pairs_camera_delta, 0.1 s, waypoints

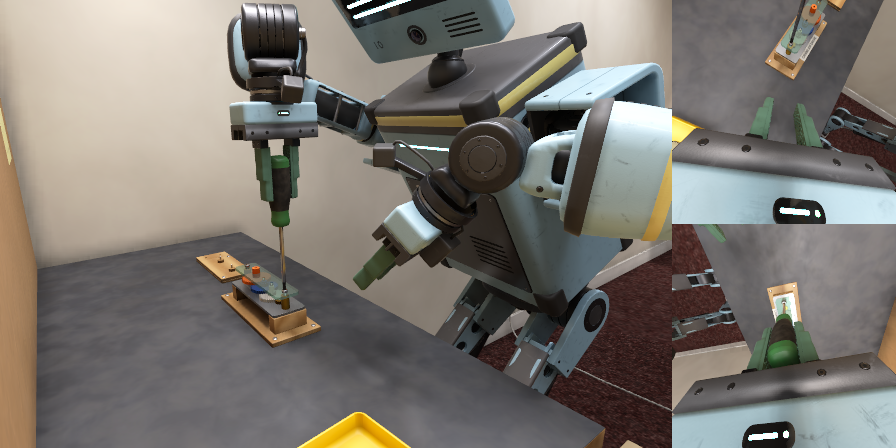R -81 -47 591, 2 97 24, -80 16 -57, 29. L 47 63 530, -52 64 57, 58 -22 78, 30. Base. Camera 322, -2 -97 -25

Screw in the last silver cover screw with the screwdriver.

R: position x=+0 y=-3 z=-1 grip=-28 | L: position x=-3 y=-2 z=+0 rotation rx=+0.8 ry=-1.2 rz=-1.6 grip=+26 | base forward=-1 left=+0 turn_left=+0.0
